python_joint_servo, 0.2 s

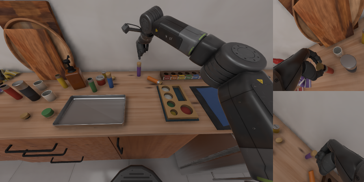R joints 113 7 -87 50 -101 72 -148, 690 -19 160, -1 0 -100, 98 21 -1, 0, tips 21 44 80, 17 48 125, 6 44 74, -10 40 66, -22 39 60. L joints 101 75 -64 53 78 -77 -10, 499 690 132, 0 0 -100, -97 -26 0, 22, tips 14 -27 124, 24 -63 125, 6 -65 126, -10 -43 56, -22 -42 51. Torso joints 205. Base. Head 0 37. Camera 146 3 411, 71 0 -71, 0 -100 0
right.servo_j([1.967, 0.129, -1.517, 0.864, -1.760, 1.257, -2.575])
right.gripper.move(0.000)
right.move_thumb(0.021, 0.044, 0.080)
right.move_index(0.017, 0.048, 0.125)
right.move_middle(0.006, 0.044, 0.074)
right.move_ring(-0.010, 0.040, 0.066)
right.move_little(-0.022, 0.039, 0.060)
left.servo_j([1.767, 1.308, -1.112, 0.918, 1.366, -1.351, -0.179])
left.gripper.move(0.022)
left.move_thumb(0.014, -0.027, 0.124)
left.move_index(0.024, -0.063, 0.125)
left.move_middle(0.006, -0.065, 0.126)
left.move_ring(-0.010, -0.043, 0.056)
left.move_little(-0.022, -0.042, 0.051)
torso.move(0.205)
base.move(0.000, 0.000, 0.000)
head.move(0.000, 0.650)

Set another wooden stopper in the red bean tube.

right.move_middle(0.006, 0.043, 0.075)
left.servo_j([1.744, 1.318, -1.113, 0.932, 1.378, -1.332, -0.173])
left.gripper.move(0.008)
left.move_thumb(0.014, -0.038, 0.122)
left.move_index(0.023, -0.059, 0.125)
left.move_middle(0.007, -0.059, 0.124)
left.move_little(-0.021, -0.041, 0.051)
